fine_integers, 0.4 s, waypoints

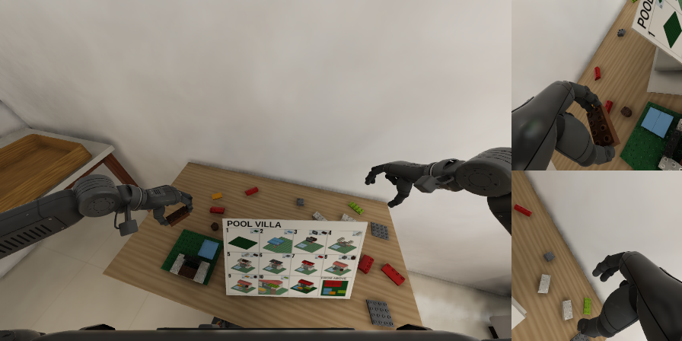R 369 -372 312, 1 0 -100, 97 26 1, 69, tips 15 5 124, 24 89 126, 6 89 125, -10 40 66, -22 39 59. L 340 251 228, 0 0 -100, -68 73 0, 58, tips 15 -9 125, 24 -82 125, 6 -82 126, -10 -43 56, -22 -42 51. Base. Head 0 47. Camera 70 0 725, 68 0 -73, 0 -100 0
36921,-37199,31229,19132,24873,74,6876,1516,487,12450,2414,8852,12559,612,8874,12547,-979,4027,6600,-2152,3929,5908,33997,25063,22751,-11440,29240,10,5828,1531,-853,12451,2438,-8164,12535,623,-8196,12586,-1028,-4287,5572,-2220,-4182,5105,0,0,0,2,8197

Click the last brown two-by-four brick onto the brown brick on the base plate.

36925,-37201,31233,19134,24875,88,6855,1527,539,12449,2417,8835,12560,615,8928,12548,-985,4047,6564,-2162,3944,5857,28753,24802,15991,-4745,31054,-14,4347,1618,-3067,12237,2370,-7066,12434,569,-7201,12428,-1038,-4305,5536,-2158,-4139,5112,1,-10,3,7,8195
